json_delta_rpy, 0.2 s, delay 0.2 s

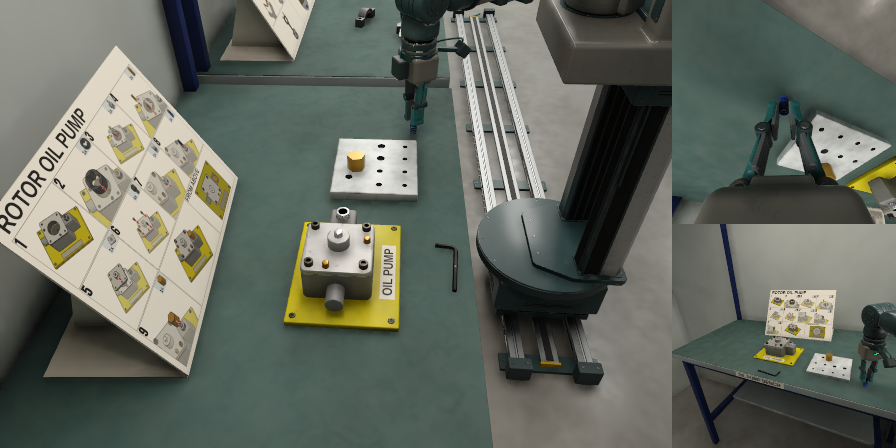R 464 361 903, 0 0 -100, -47 88 0, 13. Base. Camera 504 1326 1477, 10 -74 -67, -99 -10 -3

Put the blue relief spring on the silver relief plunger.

{"arm": {"position": {"x": 11.0, "y": 30.2, "z": 19.1}, "grip": 0.00}}
